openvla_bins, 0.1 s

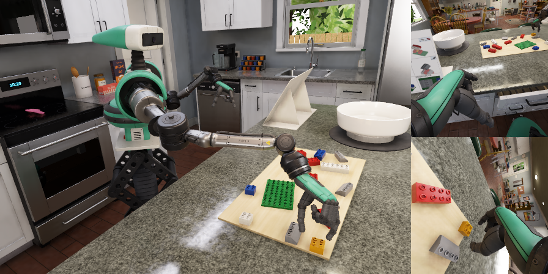R 270 229 693, -18 98 -5, 85 13 -51, 30, tips 15 16 125, 15 78 125, 6 44 74, -10 40 66, -21 39 60. L 97 -166 1482, -12 99 -11, -92 -7 39, 72, tips 15 12 123, 16 -106 124, 6 -43 75, -10 -40 67, -21 -39 59. Base. Camera 1468, -7 -93 -36

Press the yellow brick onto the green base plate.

128 130 126 127 128 129 80 128 128 128 128 128 128 128 128 128 128 128 128 128 128 128 128 128 128 128 128 128 191 128 128 128 128 128 128 128 128 128 128 128 128 128 128 128 128 128 128
